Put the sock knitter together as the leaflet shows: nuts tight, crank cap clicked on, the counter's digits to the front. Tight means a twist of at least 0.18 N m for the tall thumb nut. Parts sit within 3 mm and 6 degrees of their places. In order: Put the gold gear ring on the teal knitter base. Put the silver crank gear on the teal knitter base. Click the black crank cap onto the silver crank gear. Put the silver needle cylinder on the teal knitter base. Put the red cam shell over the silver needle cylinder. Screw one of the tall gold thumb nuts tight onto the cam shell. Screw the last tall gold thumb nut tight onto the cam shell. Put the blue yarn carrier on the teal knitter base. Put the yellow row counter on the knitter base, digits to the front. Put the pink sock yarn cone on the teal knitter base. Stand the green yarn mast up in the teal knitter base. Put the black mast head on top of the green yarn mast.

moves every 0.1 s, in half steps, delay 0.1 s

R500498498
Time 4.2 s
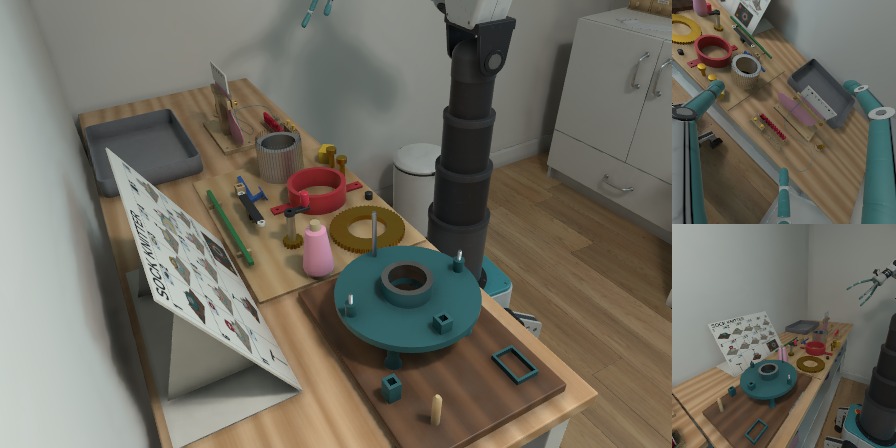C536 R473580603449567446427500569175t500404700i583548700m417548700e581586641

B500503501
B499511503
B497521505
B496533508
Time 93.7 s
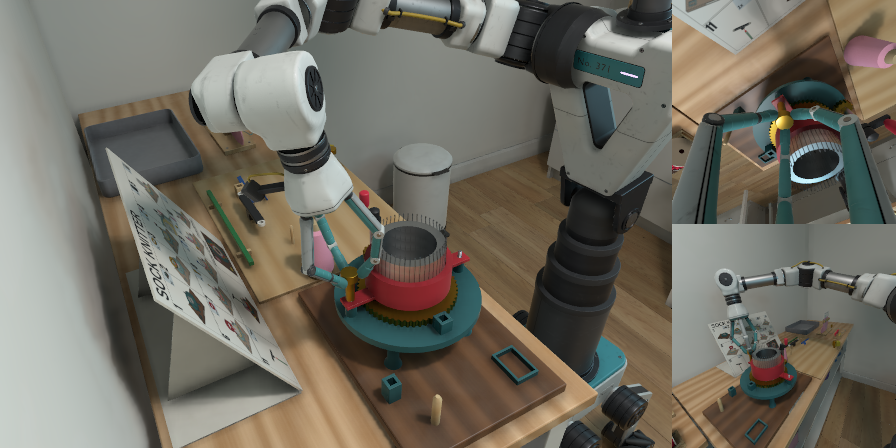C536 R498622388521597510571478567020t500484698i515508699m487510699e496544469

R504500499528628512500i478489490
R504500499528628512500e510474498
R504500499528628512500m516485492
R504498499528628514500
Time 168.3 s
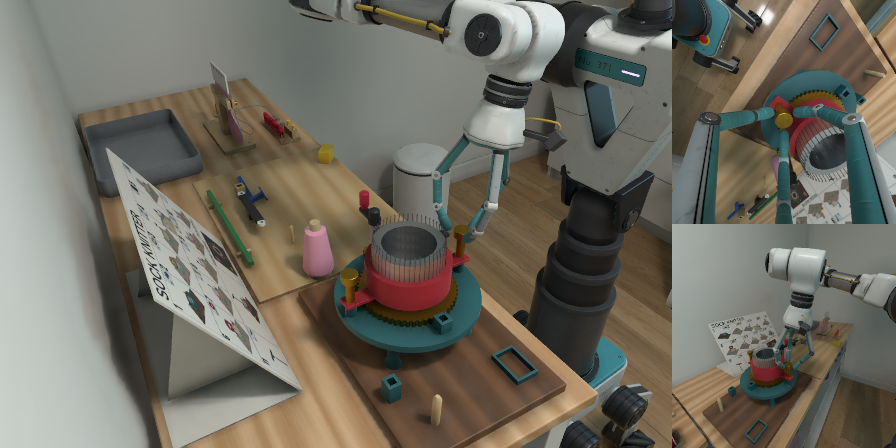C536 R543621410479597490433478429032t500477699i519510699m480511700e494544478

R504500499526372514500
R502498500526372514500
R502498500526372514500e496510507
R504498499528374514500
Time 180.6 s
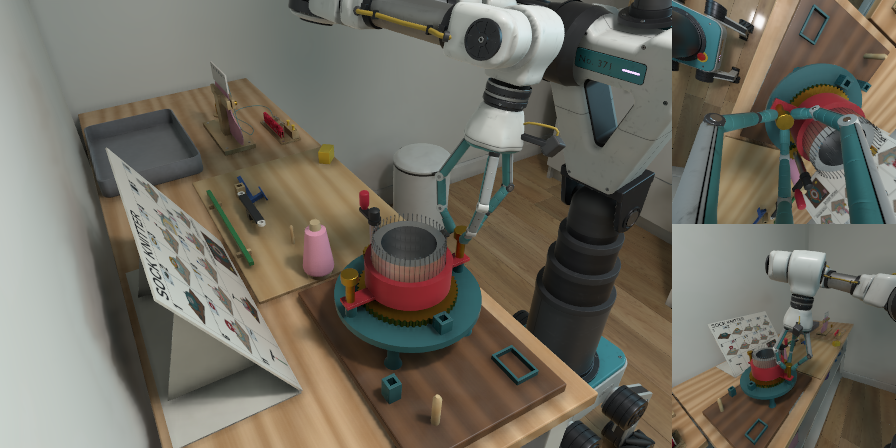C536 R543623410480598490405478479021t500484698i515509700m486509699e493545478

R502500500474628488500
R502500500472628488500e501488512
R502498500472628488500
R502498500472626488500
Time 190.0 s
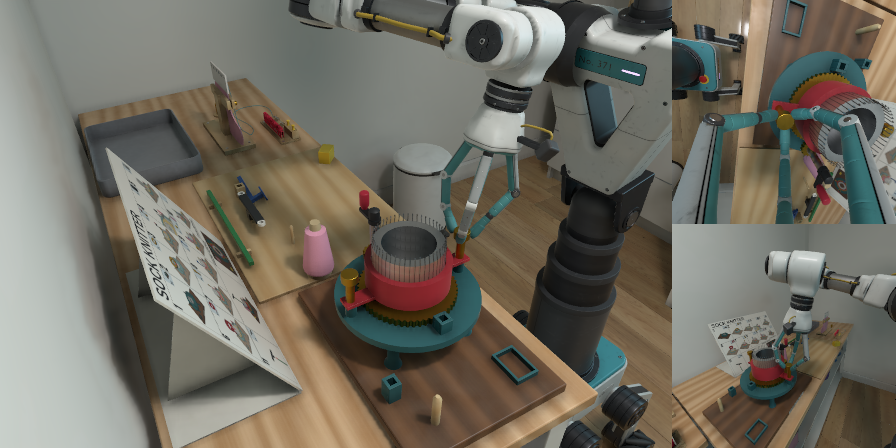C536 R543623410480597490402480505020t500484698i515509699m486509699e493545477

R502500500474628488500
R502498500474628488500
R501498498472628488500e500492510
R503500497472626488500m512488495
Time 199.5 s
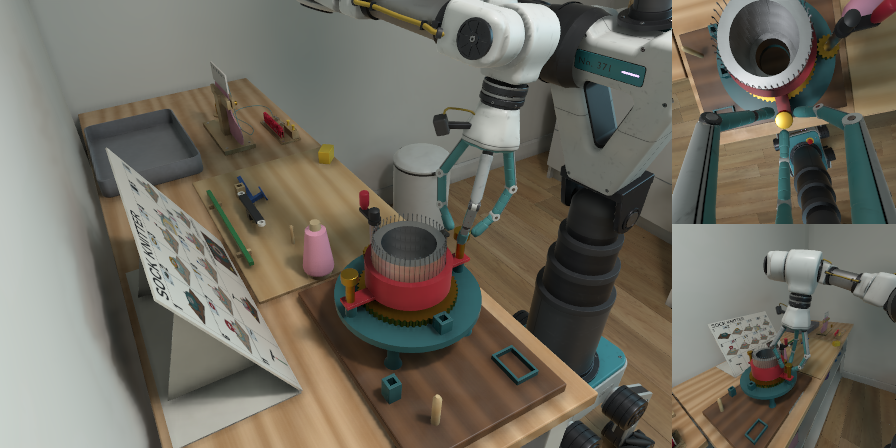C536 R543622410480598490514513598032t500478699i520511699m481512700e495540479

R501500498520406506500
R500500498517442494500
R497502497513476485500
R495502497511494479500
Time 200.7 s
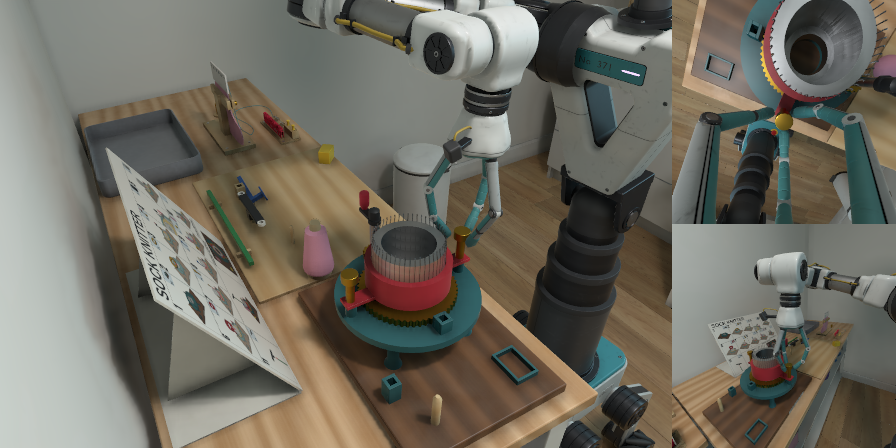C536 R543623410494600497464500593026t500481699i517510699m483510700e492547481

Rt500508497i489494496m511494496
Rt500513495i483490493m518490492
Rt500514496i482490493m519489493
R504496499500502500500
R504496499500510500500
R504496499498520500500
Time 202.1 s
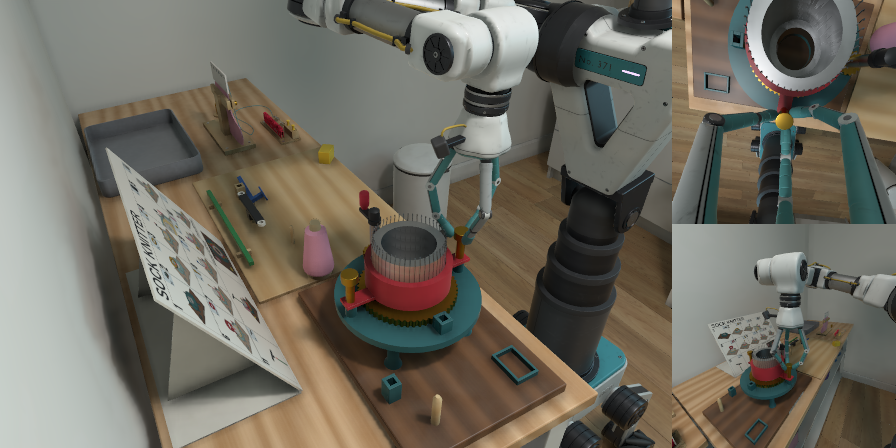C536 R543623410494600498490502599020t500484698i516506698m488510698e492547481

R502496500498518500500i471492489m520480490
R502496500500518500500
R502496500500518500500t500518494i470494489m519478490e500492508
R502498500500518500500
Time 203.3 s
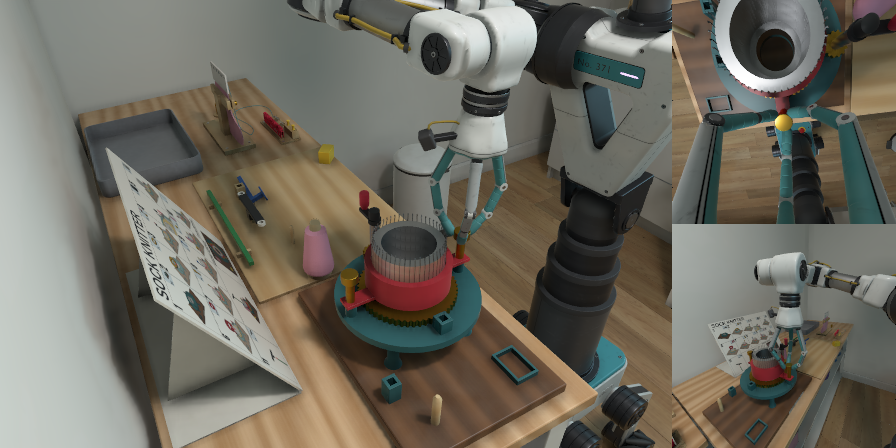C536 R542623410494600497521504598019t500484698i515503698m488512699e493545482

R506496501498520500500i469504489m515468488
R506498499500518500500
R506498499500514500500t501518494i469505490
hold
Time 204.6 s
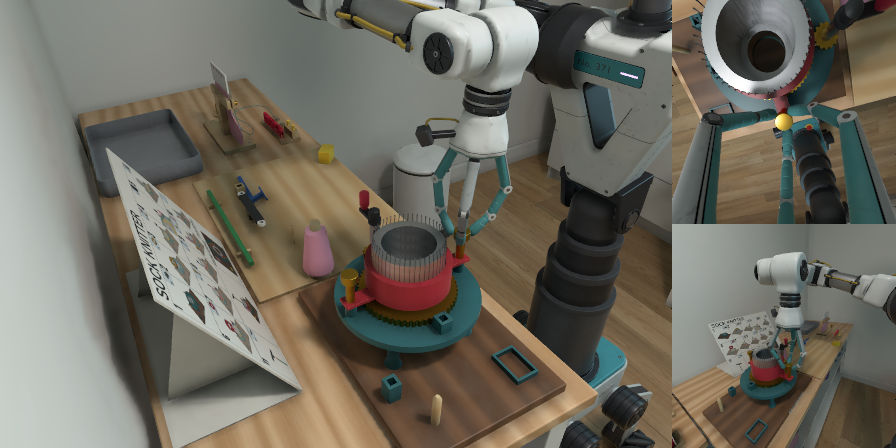C536 R543623410494600497533504594025t500481698i518503698m486514699e493544481

Rt500499500
hold
Ri501501500m499500500
R502494500t500499500i501504500m498498500
R504478501t500498501i501505501m497498501
R504458501t500497501i501504501m497498501
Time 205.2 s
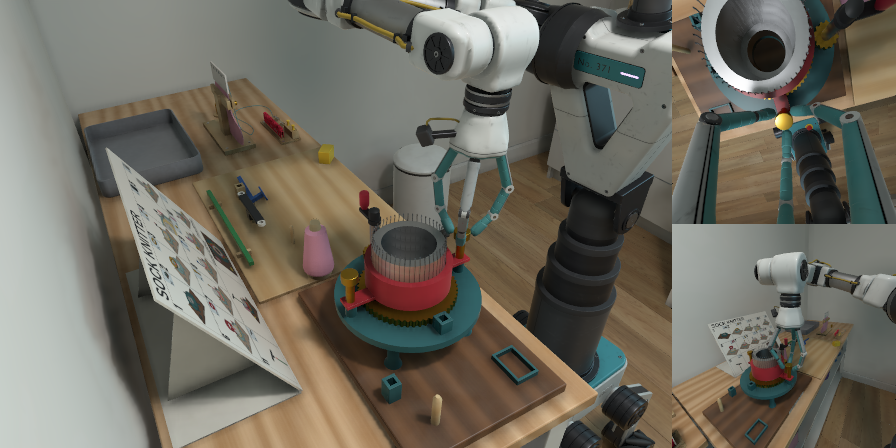C536 R543623410494600498533504594029t500479698i519508699m483513699e493543482

R504436501i501502501
R501426504500498500500i501501500m499499500
R482426521500492500500e504474550
R459438543500484500500i500501500
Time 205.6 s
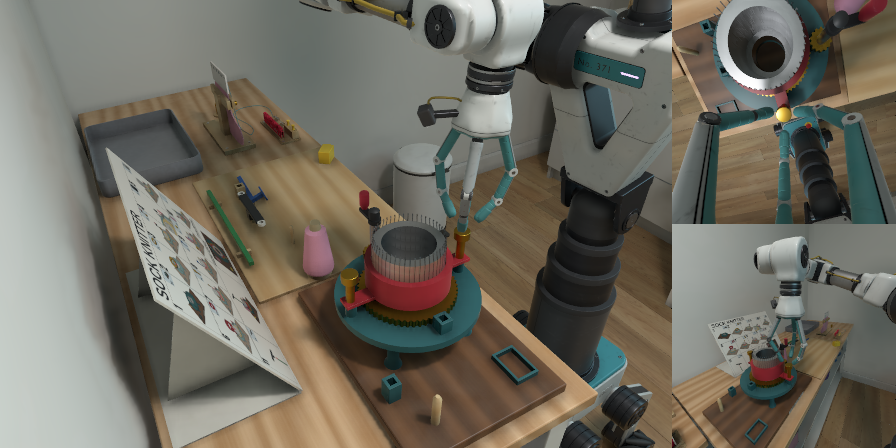C536 R543612411494600497532505594033t500477699i520511699m480512700e494539485

R434466567502476500500
R417496583502470500500
R409518592502468500500
R407524594502466500500
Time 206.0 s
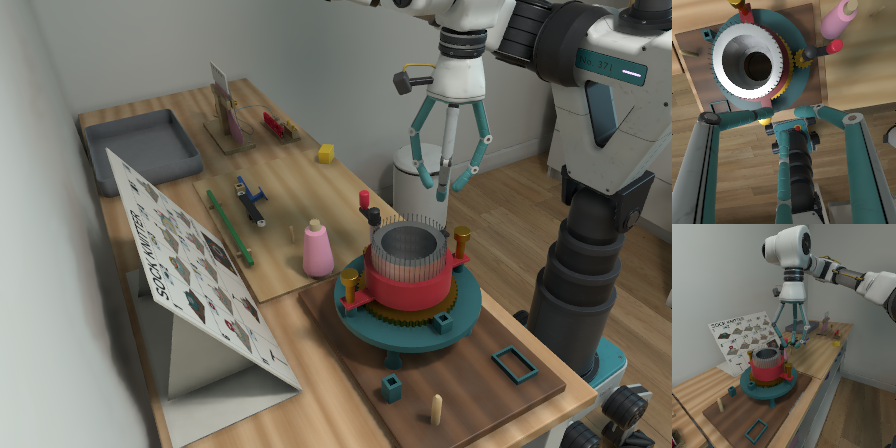C536 R531608422495600497519504598034t500477699i520512699m480512700e493544505

R407524594502466500500e513556641
R407524592502466500500e525552632
R407524592504466501500e534546627
R407524592504466501500e538546616
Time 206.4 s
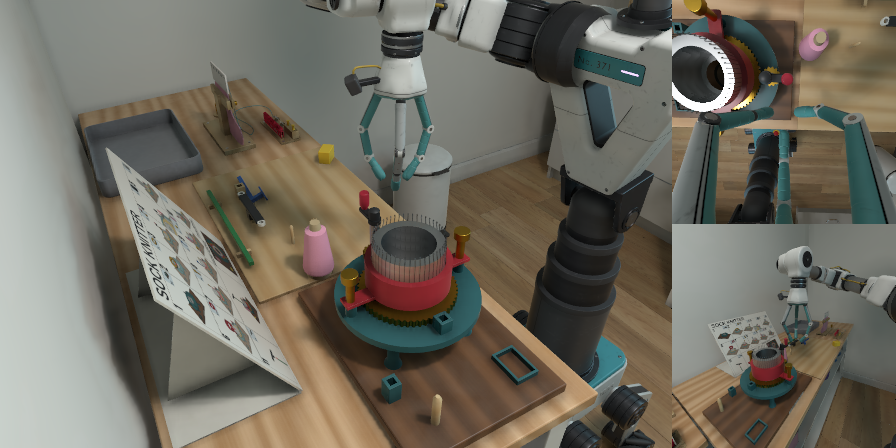C536 R514612438497600496499504600034t500477699i520512699m480512700e496553528

R409524594502466501500
R407526592502466501500
R405524593502466500500
R407524592502466501500
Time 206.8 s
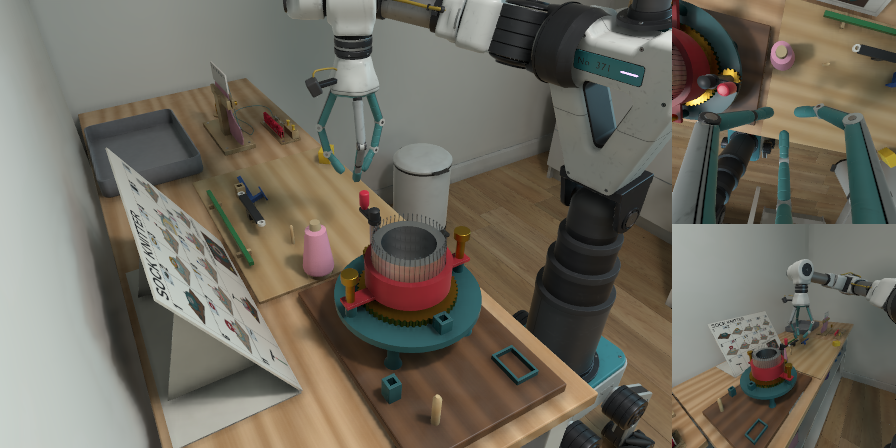C536 R497617455497600497478503598034t500477699i520512699m480512700e503561546

R407524594502466500500
R407524594502466501500
R407524594502466501500
R407524592502466501500e535512543
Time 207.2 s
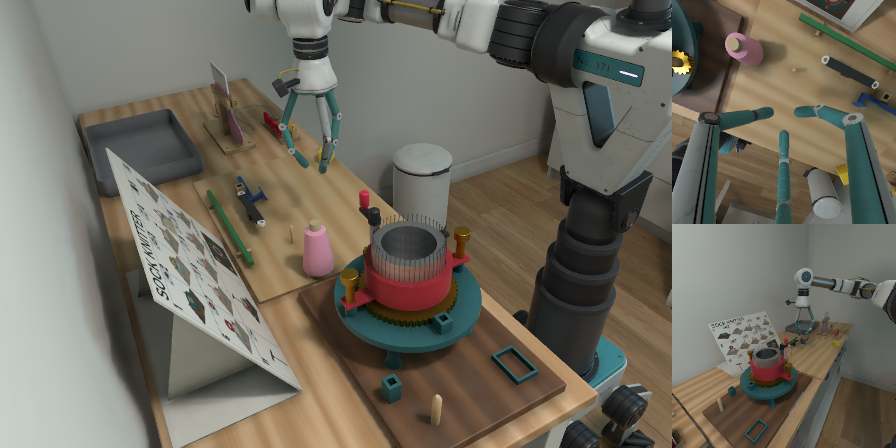C536 R481621471499600497459502591034t500477699i520512699m480512700e511566557

R407524592502464501500
R405522593502464501500
R407524594502466501500
R407524592502466501500
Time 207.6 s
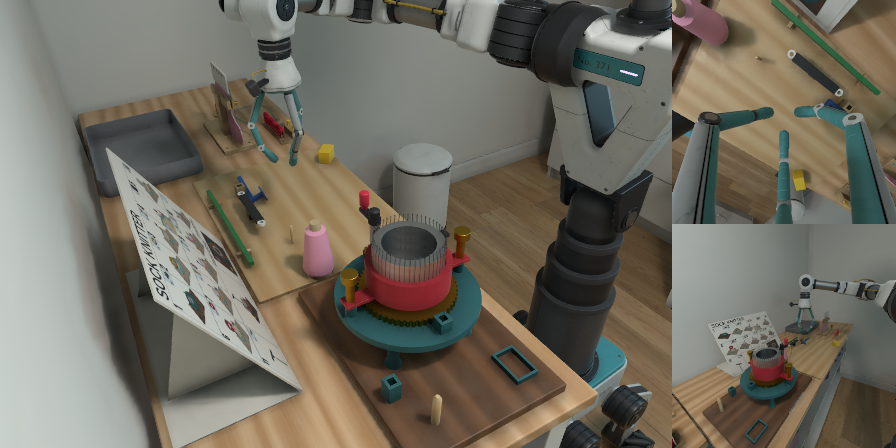C536 R464626487500600498441502581034t500477699i520512699m480512700e515568561

R407524592502466501500
R407524592502466501500
R410534589502468501500
R420546579502470501500
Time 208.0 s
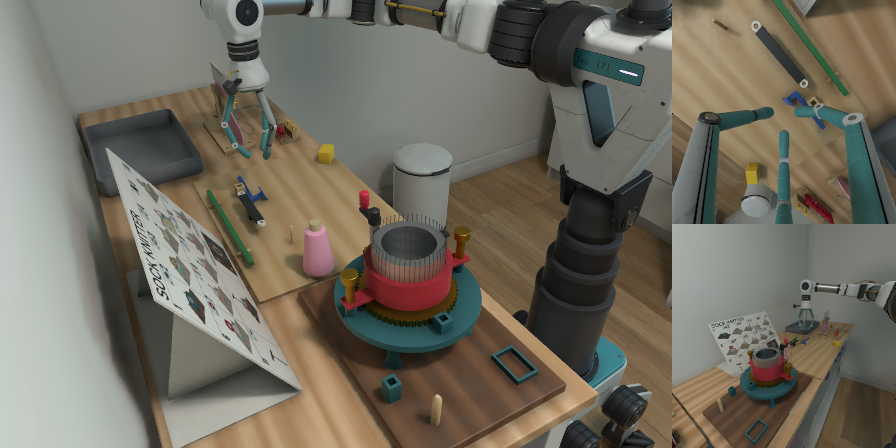C536 R447631503501600498426502568034t500477699i520512699m480512700e515569562

R447564554502480501500
R474574529502488501500
R494566510
R500548502
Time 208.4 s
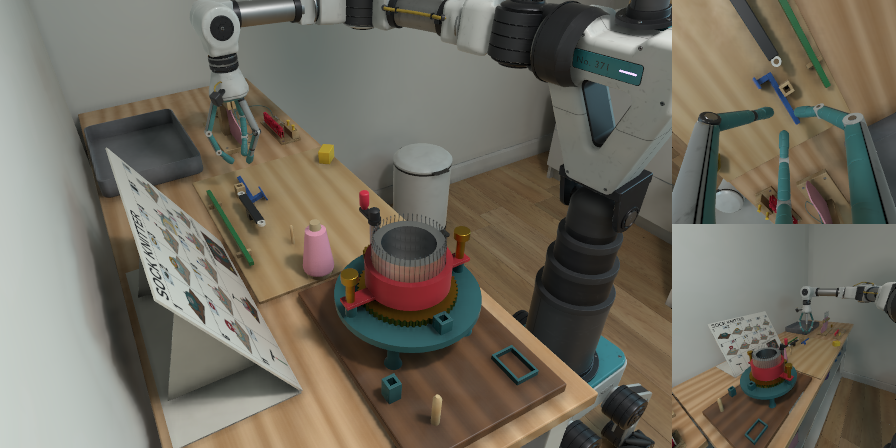C536 R438642512501600499419501559034t500477699i520512699m480512700e514571560

R502528500
R504516499
hold
hold
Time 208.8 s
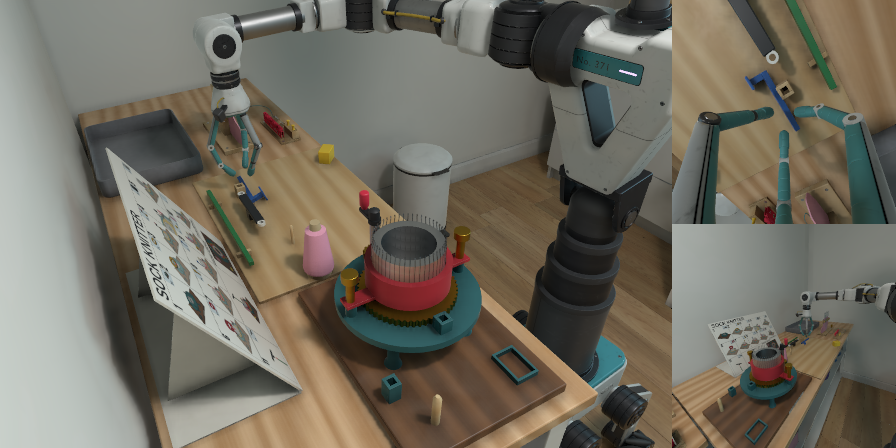C536 R438648512501600500419501558034t500477699i520512699m480512700e514572561

hold
R504510499
R504524499
R504538499500502500500
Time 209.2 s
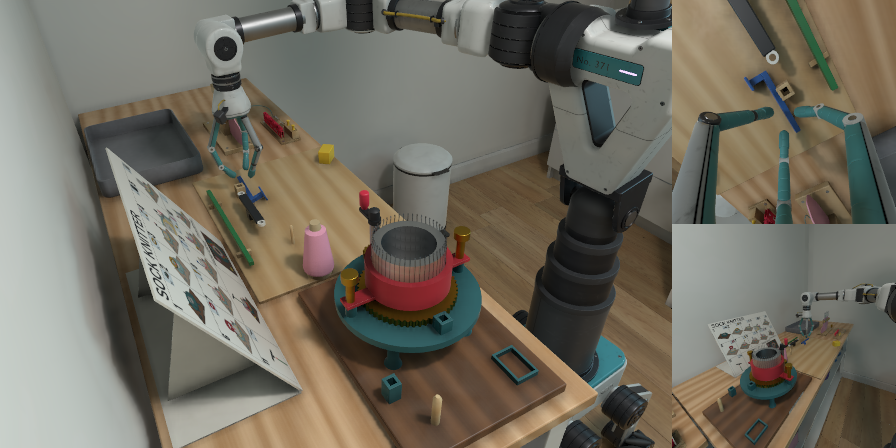C536 R438650512501600500419501558034t500477699i520512699m480512700e514572561

R504542499e497502497
R504538499
R504530499
hold
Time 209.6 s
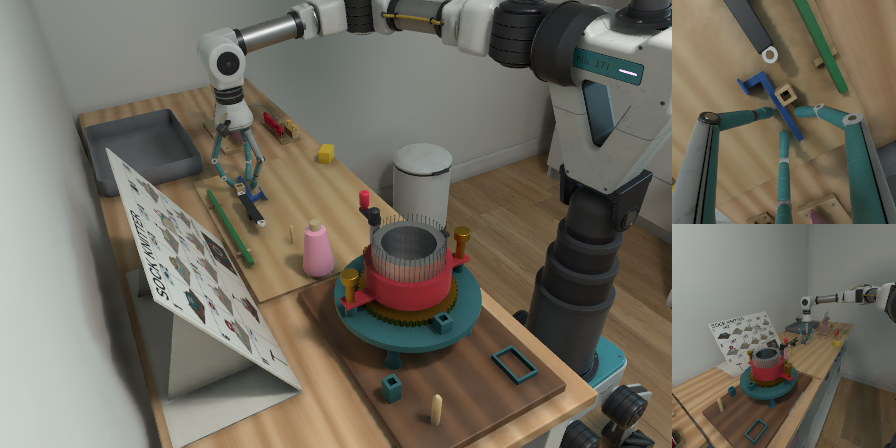C536 R438657512501600500419501559034t500477699i520512699m480512700e514573560

hold
R502500500
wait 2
Rt500502500i498499500m502499500
Rt500508500i493496500m507496500
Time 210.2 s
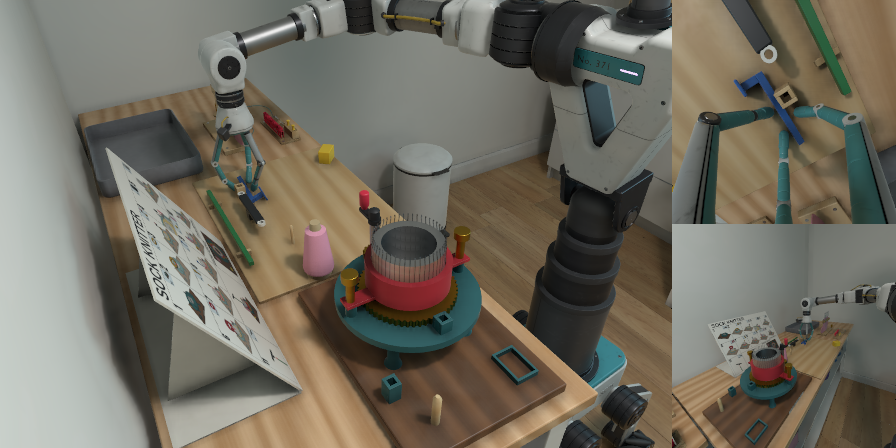C536 R438658512500600500419500559033t500477699i520511699m480511699e513573560

Rt500512500i490495500m510495500
Rt500510500i491495500m510495500
Rt500503499i495498499m505498499
Rt500507497i490494496m508495496
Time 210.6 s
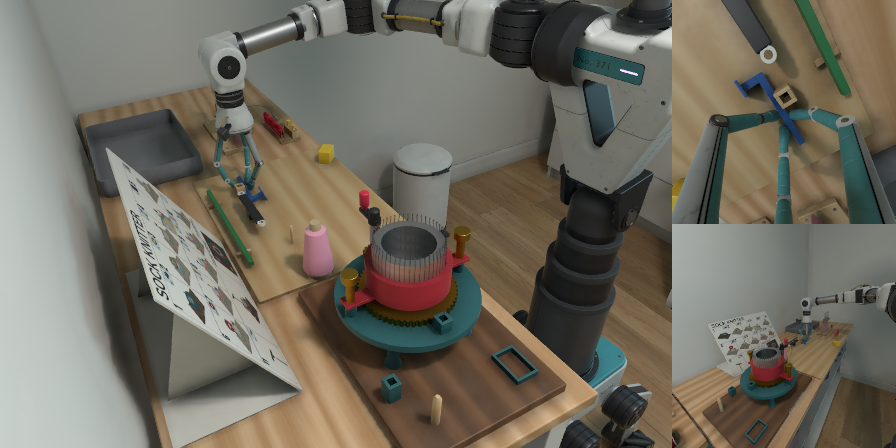C536 R438658512500600500419500559014t500487700i513508700m489506699e513573560

Rt500512495i484490493m514492493
Ri484490493
R506498501t500511496i483489493m511496496
R514496509
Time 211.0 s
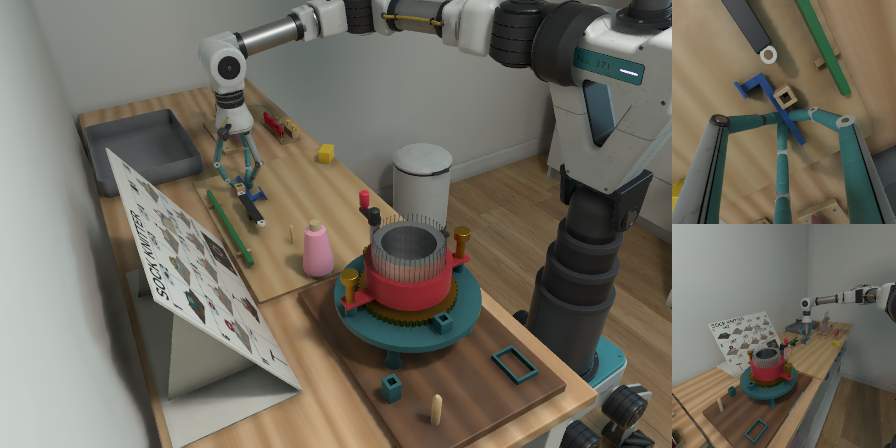C536 R438658512500600499419501559006t500491697i512508699m494501696e514573560

R525492519
R539492534500504502500
R547492542500508502500
R542494537500518500500
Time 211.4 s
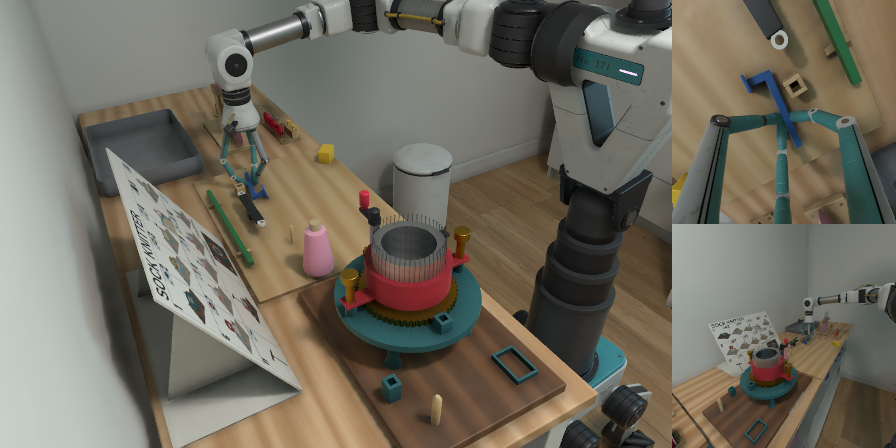C536 R443658517500600500420500560006t500492697i511509699m494500696e519573566

R531494528500530500500
R521496518500540500500
R516498515500544500500
R515498513500546498500
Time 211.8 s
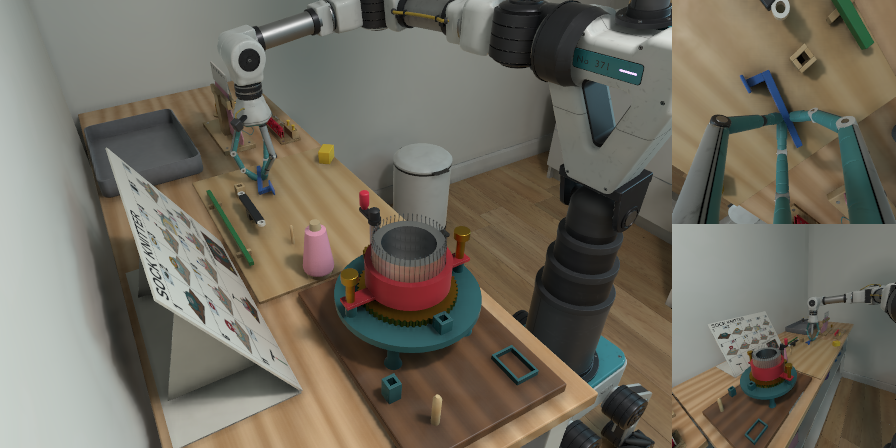C536 R447657521499600500434500575005t500492697i511509699m494500696e523573569

R513498511500546498500
R513496511500546500500
R515496511500546500500i485487493m511499496
R515496511500546502500
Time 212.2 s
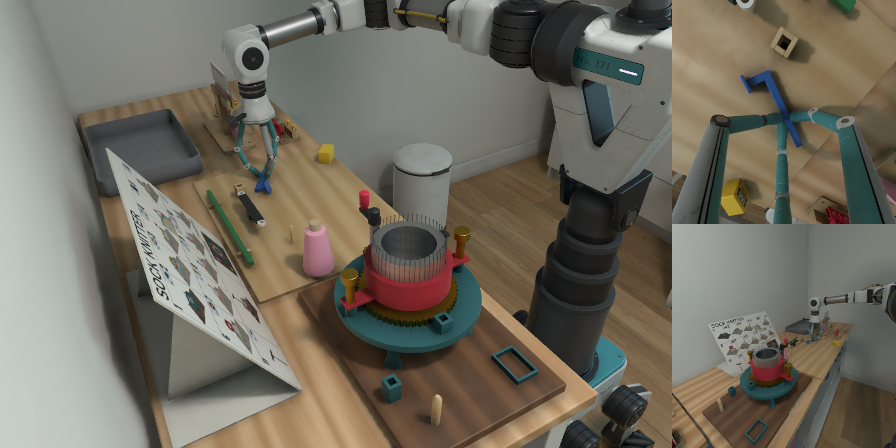C536 R449657524500600499457500590005t500492697i511508699m494500696e525573571

R515496513500546500500
R513496513500546500500
R513496513500546500500
R513498511500546500500
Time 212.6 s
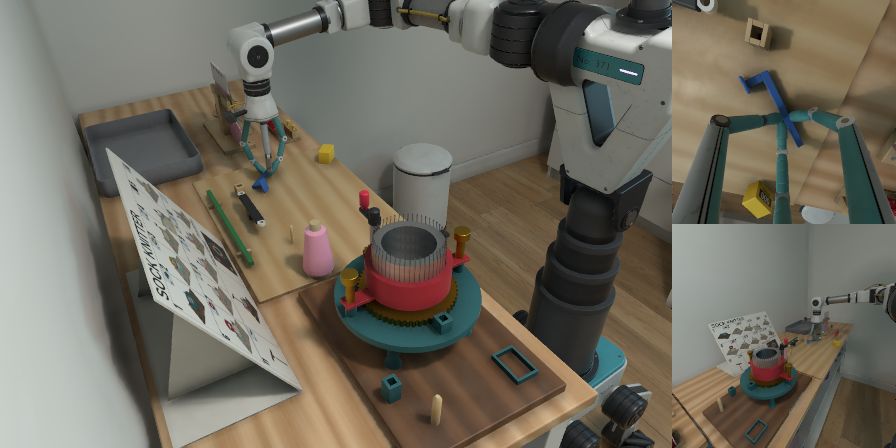C536 R451657526500600499484500599005t500492697i511508699m494500696e528573573

R515498511500546500500
R515496511500542500500
R513496509500538500500
R510498506500530500500
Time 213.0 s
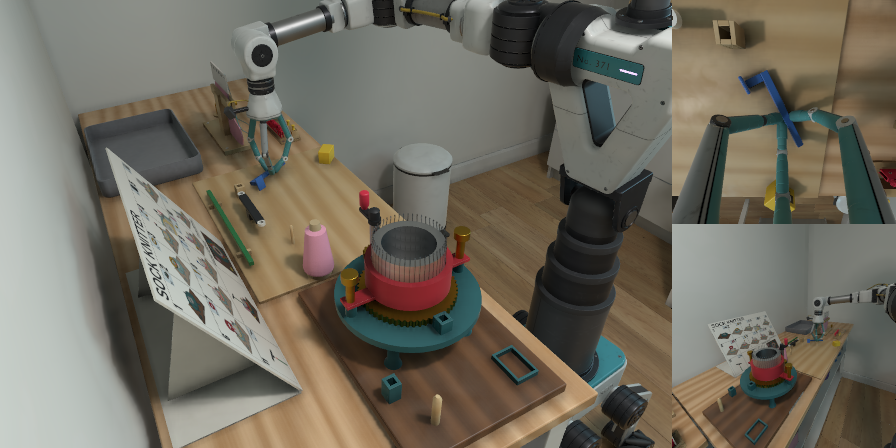C536 R453657528500600500510501600005t500492697i511508699m494500696e530573574

R507502504500522500500
hold
R504500501
hold
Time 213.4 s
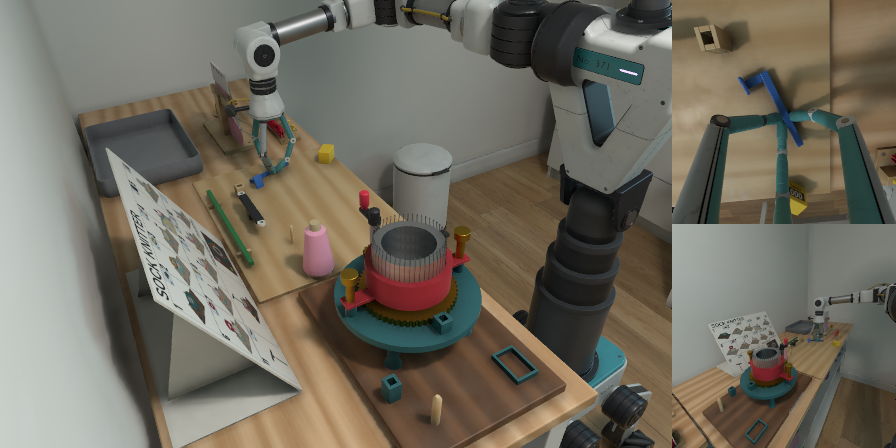C536 R454658529500600499519501598005t500492697i511508699m494500696e531573575

hold
Rt500504499i492493497m506500498
Rt500499500i500500501m501500500
Ri501500500m499501500
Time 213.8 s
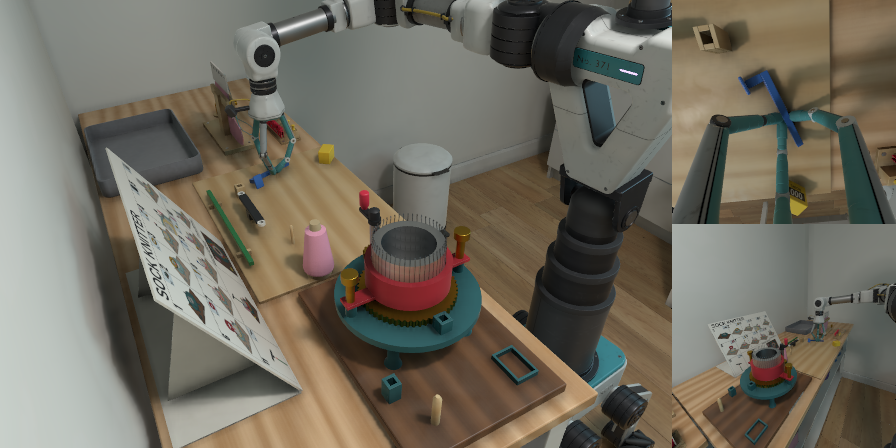C536 R454658529500600499519501598007t500492697i512509699m494500696e531573575

Rt500499500i501501500m498501500
Rt500498500i502501499m498502500
Rt500497500i502501500m497502500
Rt500488501i508504500m490507502
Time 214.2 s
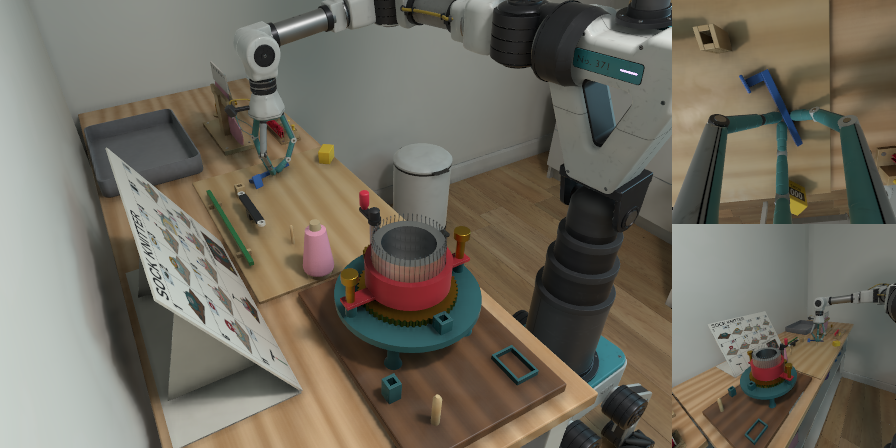C536 R454658529500600500519501598012t500489697i514510699m492502696e531573575

Rt500488501i509504500m489508502
Rt500491501i509504500m491508502
Rt500496501i506502501m495505502
R502490500i501500500
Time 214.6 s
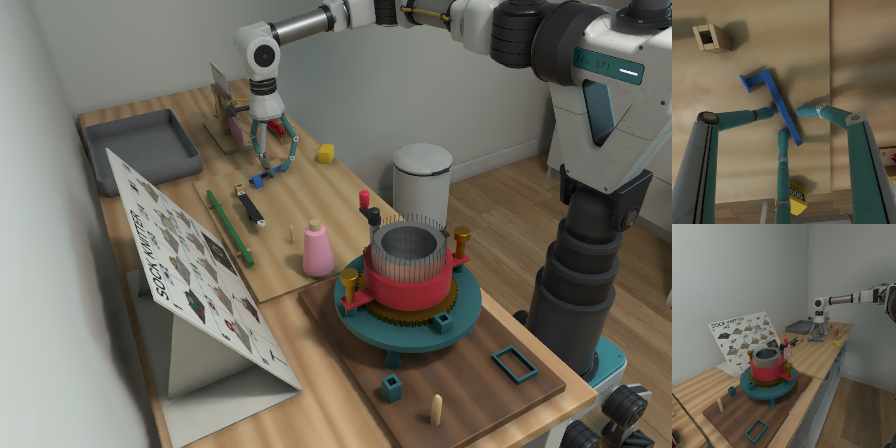C536 R454658529500600500519501598036t500477699i523514699m480511699e531573575

R502476500i500499501
R502466500i498499500
R504462499i498499500
R504470499i498499500
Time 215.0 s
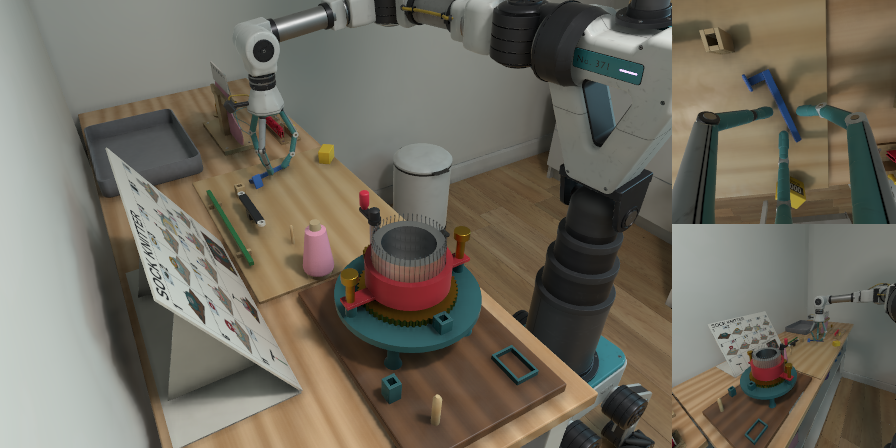C536 R454654529499600500519501598037t500476699i522513699m479512700e531573575

R504480499
hold
hold
hold
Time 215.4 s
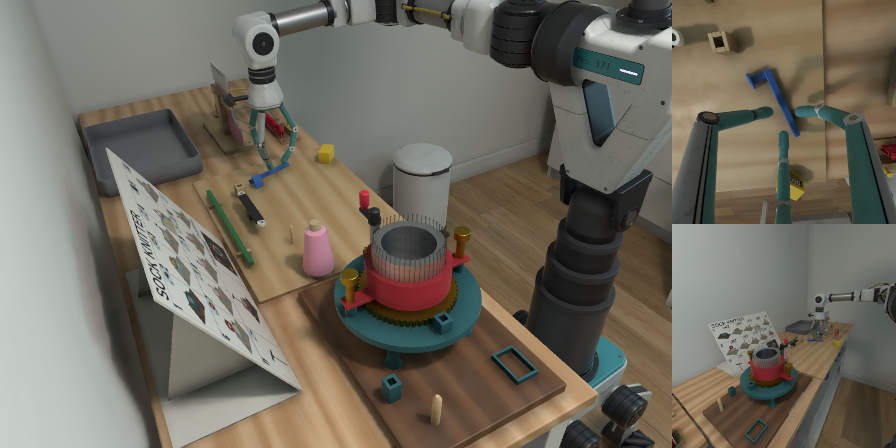C536 R454652529500600500519501598036t500476699i521512700m479512700e531572575

R501474498
R501454498500498500500
R499444496500488500500
R496452493502474500500
R491468490502462500500
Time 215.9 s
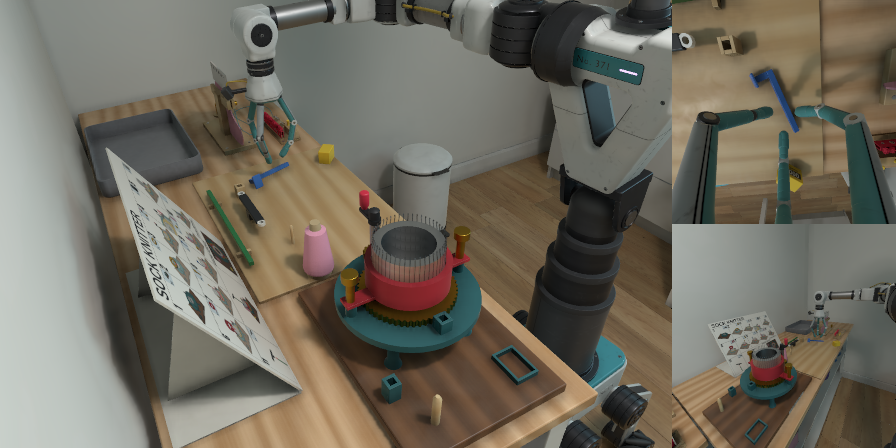C536 R454645528500600499515501599036t500476699i521512700m479512700e531572575

R489480488500456500500
R489486490500452500500
R489486490500452502500
R489488488500452502500
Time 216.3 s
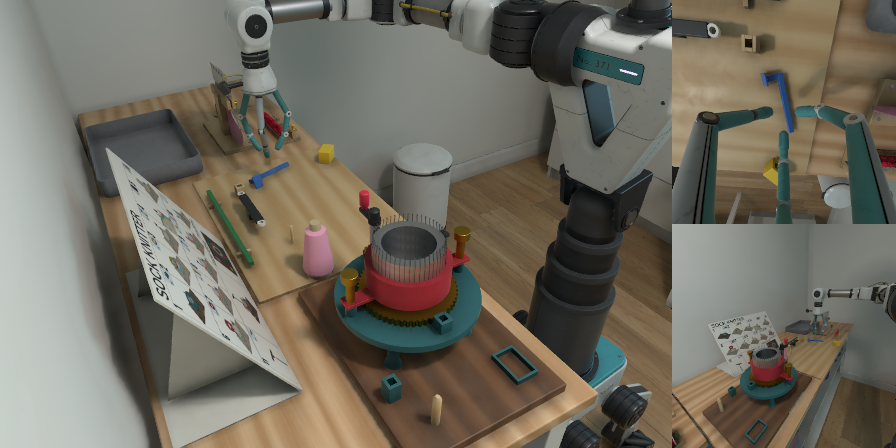C536 R451642527500600500489500599036t500476699i521512700m479512700e528572573

R489488488500452500500
R489488488500452500500
R489488488500452500500
R491488488500452502500
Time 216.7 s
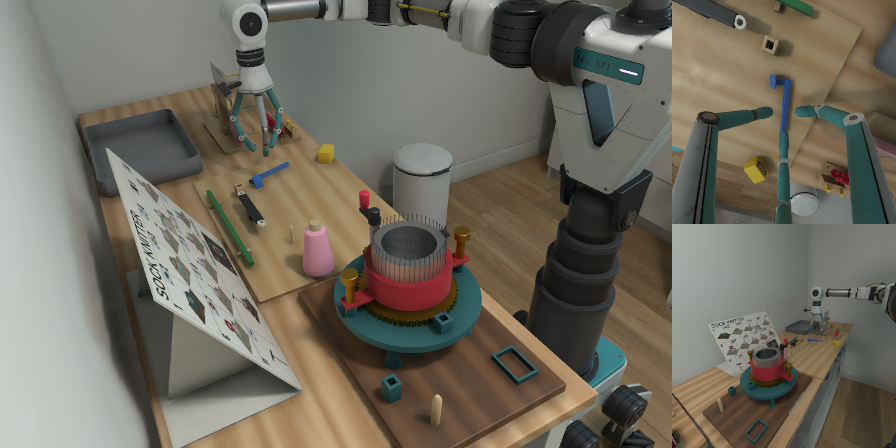C536 R449640525500600500461500592036t500476699i521512700m479512700e526572571

R491488490500452500500
R491488490500452500500
R489494488500454500500
R491512490500462502500
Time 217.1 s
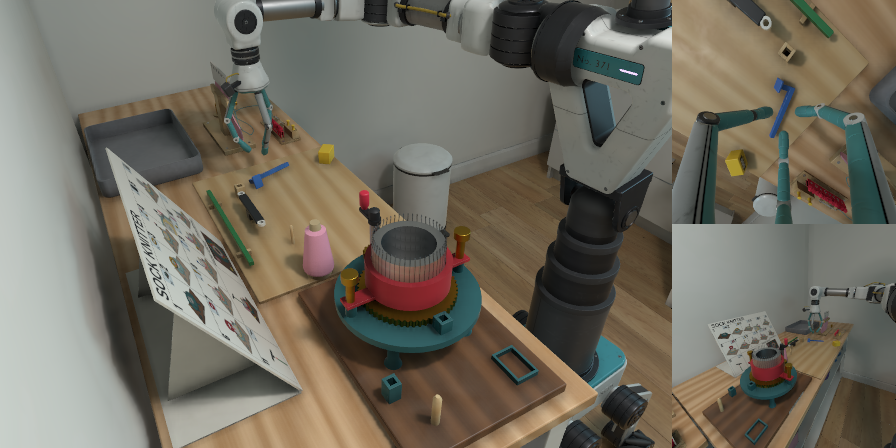C536 R447639523500600499437500577036t500476699i521512700m479512700e524572570

R494534493500472502500
R499544496500484500500
R501542498
R504530499
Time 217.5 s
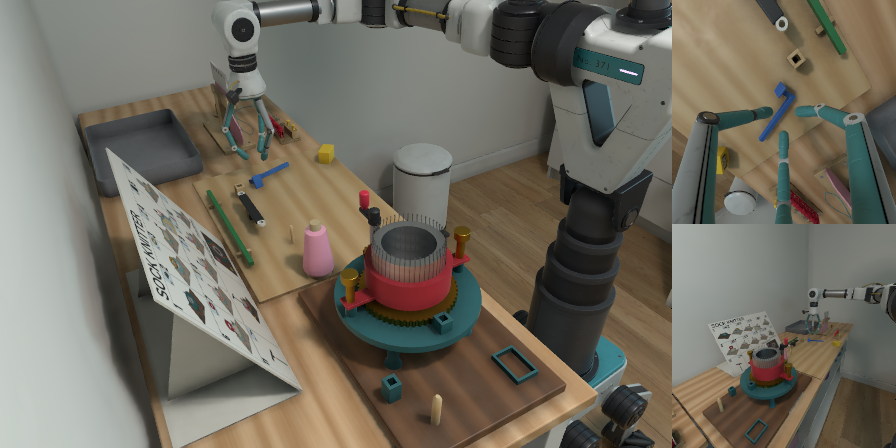C536 R446645522500600500425500566036t500476699i521512700m479512700e523572569

R504516499
R504506499
hold
R502498500
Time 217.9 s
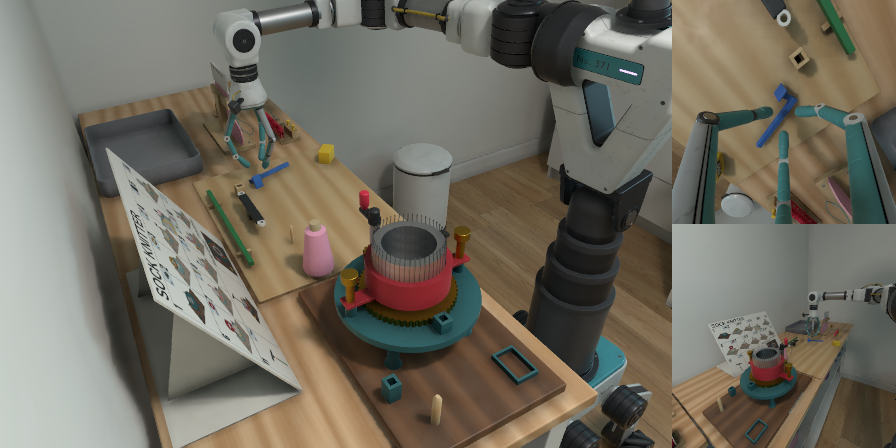C536 R446648522500600499425500566036t500476699i521512700m479512700e523573569

hold
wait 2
R502508500502506500500
R500520502502510500500
R499536504502514500500
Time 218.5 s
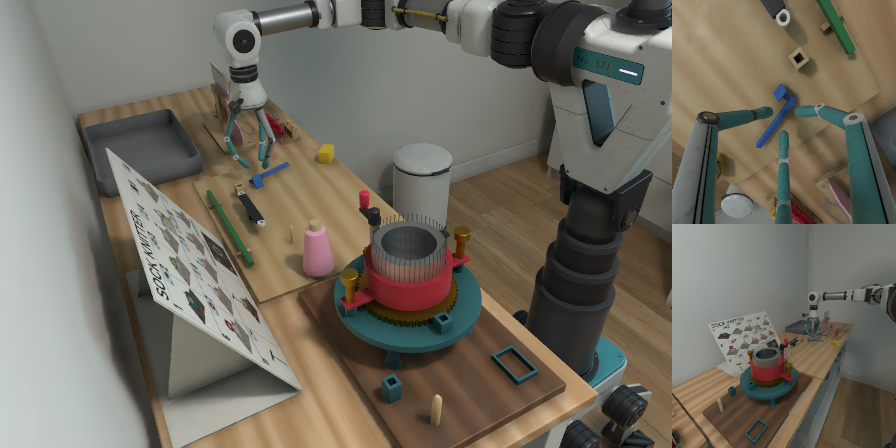C536 R446649522500600500426500567036t500476699i521512700m479512700e522573569

R497542505500514500500
R500540502500510500500
R502532500
R502518500
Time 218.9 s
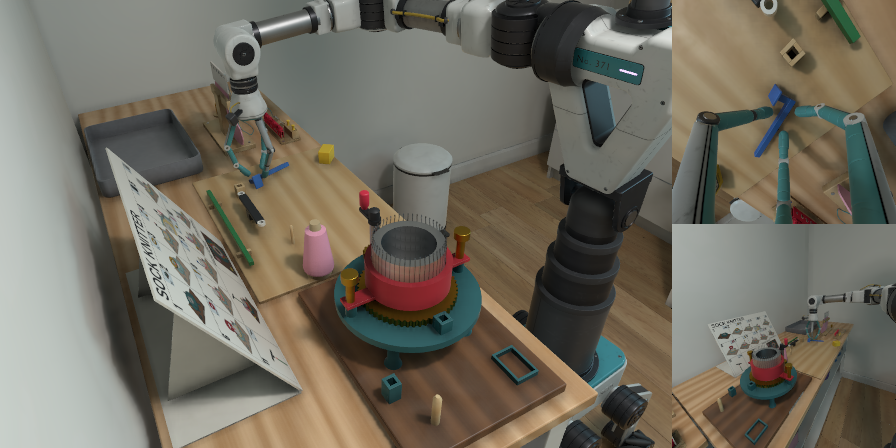C536 R445656523501600500431500572036t500476699i521512700m479512700e522574568

hold
Rm500501500
hold
hold
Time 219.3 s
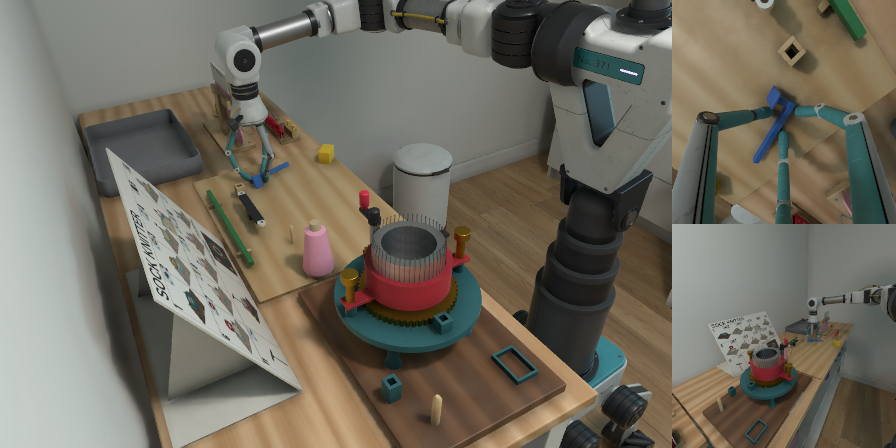C536 R445658523500600500431500573035t500476699i521512699m479512699e522574568

Rt500505500i495498500m505498500
Rt500510500i490495500m510495500
Rt500511500i490494500m510494500
Rt500502500i499499500m501499500
Rt500504499i494496498m506496498
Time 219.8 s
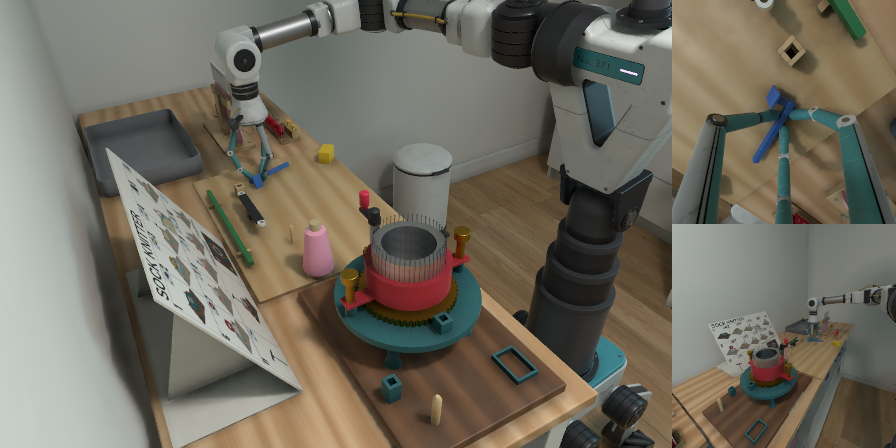C536 R445658523500600500431500573017t500485700i513508699m487508700e522574568

Rt500510496i487492495m513492495
Rt500517494i480488491m520488491
hold
R502488500t500516495i487490494m514489494
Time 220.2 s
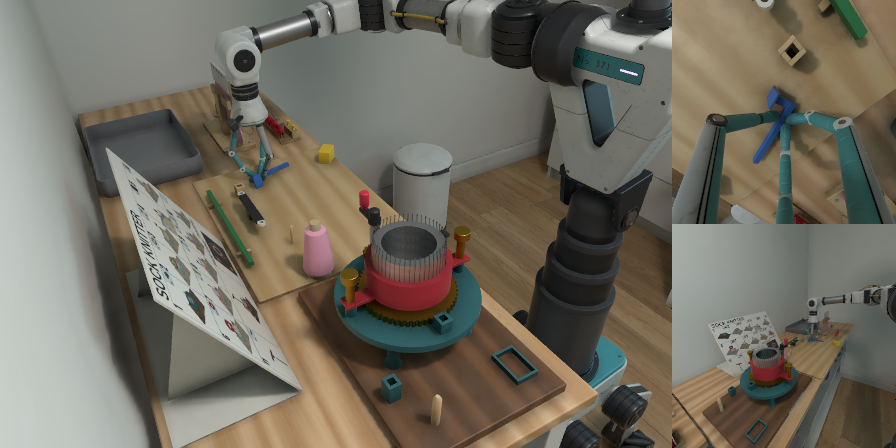C536 R445658523500600500431500573006t500487698i505506696m495506697e522574568

R502470500m513489494
R502446500500500502500
R503424497499502504500
R505422495493502512500
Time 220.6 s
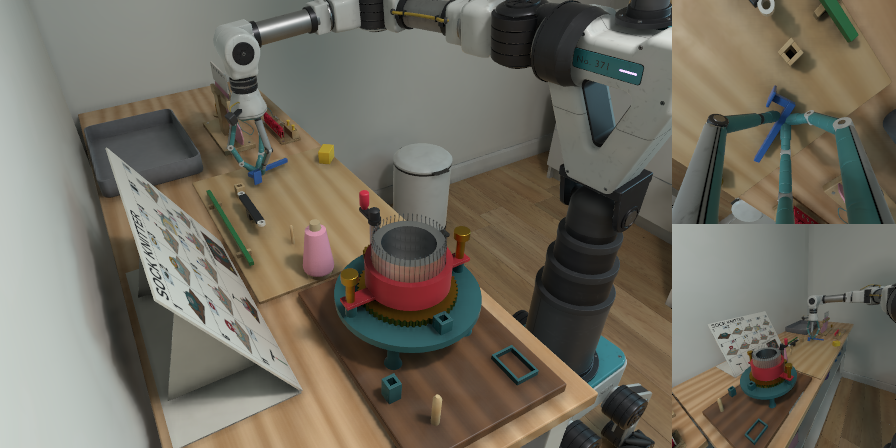C536 R445651523500600500431500573005t500488698i505505697m496506697e522573569

R504436491485504522500
R506456490479506532500
R505466486474506537500
R505468485474506537500
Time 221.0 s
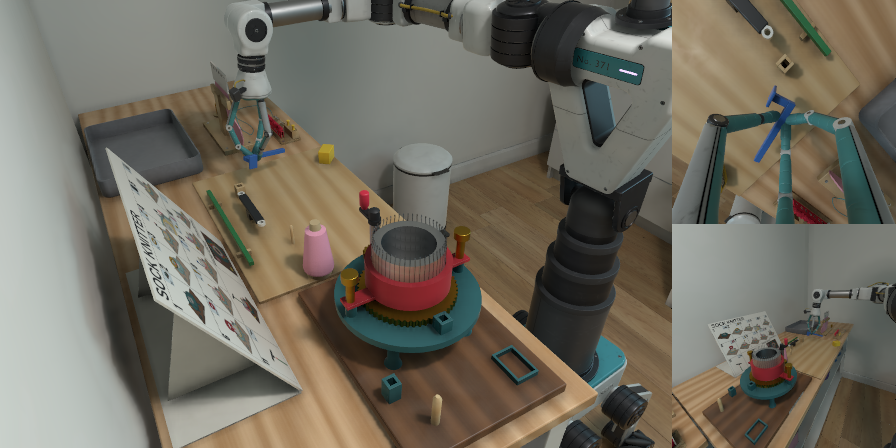C536 R444642521483598490434497575005t500488698i505505697m496506697e532571576

R503470485474506537500
R503470485472506538500e577502539
R505472485472506538500
R505472485472506538500
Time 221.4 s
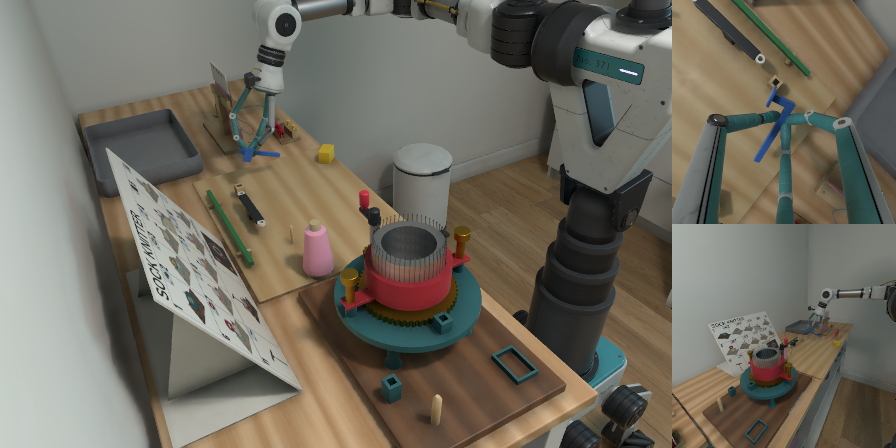C536 R442637517462589476438494578005t500488698i505505697m496506697e546571583

R504474483472506538500
R502474483472506538500
R502474483472506538500
R502474483474506537500
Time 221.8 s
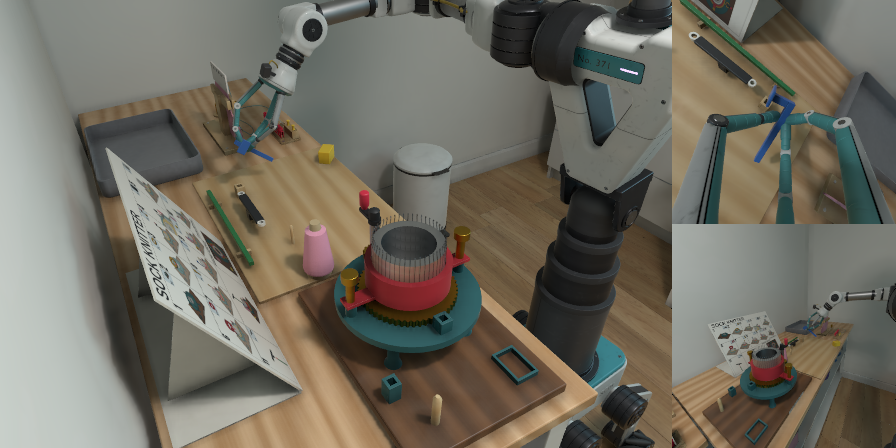C536 R441632514442574464442494581005t500488698i505505697m496506697e558571587

R504476483474506539500
R502476481474506539500
R504476481472506539500e545526508
R502476481472506538500e536530506
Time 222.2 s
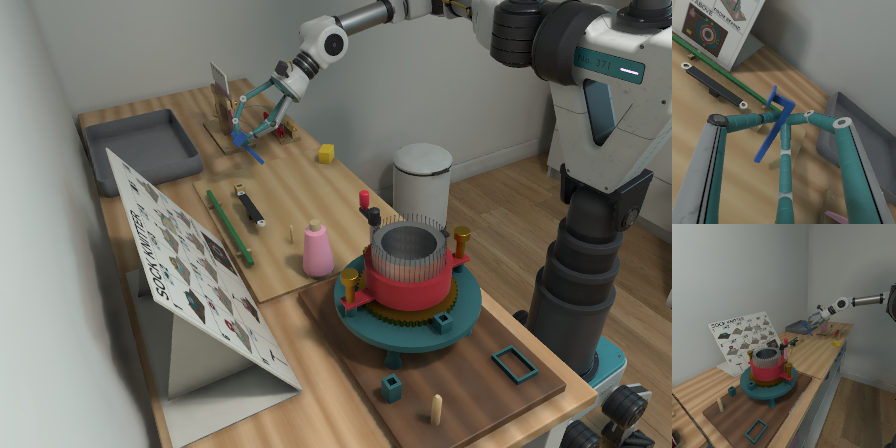C536 R440627511427553457447494584005t500488698i505505697m496506697e567573590

R501476479472508538500e528534504
R499476480474508537500e525558500
R501476477474506539500
R500476475472506539500
